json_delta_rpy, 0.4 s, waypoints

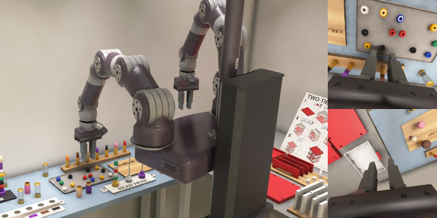R 386 -337 240, 0 0 -100, 41 91 0, 26. L 532 59 73, -2 0 -100, 14 99 0, 26. Base. Camera -882 1168 902, 64 -69 -33, -72 -69 5

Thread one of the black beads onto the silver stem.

{"right": {"position": {"x": -0.6, "y": 0.0, "z": 0.2}}, "left": {"position": {"x": 0.6, "y": -0.1, "z": -55.5}, "rotation": {"roll": -0.2, "pitch": -1.0, "yaw": -0.1}}}
